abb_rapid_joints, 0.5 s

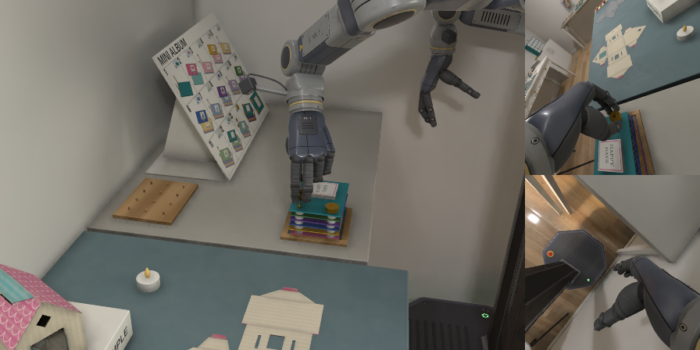R joints 2 -45 -4 142 2 -100 0, 103 -169 879, -65 4 -76, 76 7 -64, 96, tips 15 -12 123, 21 106 124, 4 106 125, -13 107 122, -28 104 102. L joints 44 90 -124 96 73 -92 162, 402 335 888, -1 2 -100, 26 -96 -2, 17, tips 15 -30 124, 24 -61 126, 6 -62 124, -10 -43 56, -22 -42 51. Torso joints 628. Base. Camera 273 1249 1401, 19 -87 -46, -98 -21 0
T_ROB_R: MoveAbsJ [1.9,-45.0,-4.2,142.2,1.7,-100.4,-0.4], vmax, fine, tool0;
T_ROB_R: g_MoveTo 96.0;
T_ROB_R: Set_thumb [14.9,-12.0,123.1];
T_ROB_R: Set_index [21.1,105.7,124.2];
T_ROB_R: Set_middle [3.9,106.3,125.3];
T_ROB_R: Set_ring [-12.5,106.7,121.6];
T_ROB_R: Set_little [-28.2,104.4,102.2];
T_ROB_L: MoveAbsJ [44.0,89.8,-123.9,96.2,72.9,-92.4,162.4], vmax, fine, tool0;
T_ROB_L: g_MoveTo 17.0;
T_ROB_L: Set_thumb [14.9,-29.7,124.1];
T_ROB_L: Set_index [23.5,-61.2,125.8];
T_ROB_L: Set_middle [5.8,-62.4,124.3];
T_ROB_L: Set_ring [-10.2,-43.2,55.7];
T_ROB_L: Set_little [-22.1,-41.5,50.6];
Set_torso [628.2];
Set_base [0.0,0.0,0.0];

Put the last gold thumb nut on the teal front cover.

T_ROB_R: MoveAbsJ [1.9,-45.0,-4.1,142.3,1.7,-100.6,-0.4], vmax, fine, tool0;
T_ROB_L: MoveAbsJ [43.7,88.5,-124.7,95.3,71.8,-91.6,162.8], vmax, fine, tool0;
T_ROB_L: g_MoveTo 1.8;
T_ROB_L: Set_thumb [16.3,-41.3,121.0];
T_ROB_L: Set_index [22.5,-55.1,124.1];
T_ROB_L: Set_middle [5.7,-57.4,122.3];
T_ROB_L: Set_ring [-10.8,-42.8,55.2];
T_ROB_L: Set_little [-21.4,-40.7,51.1];
Set_torso [627.2];
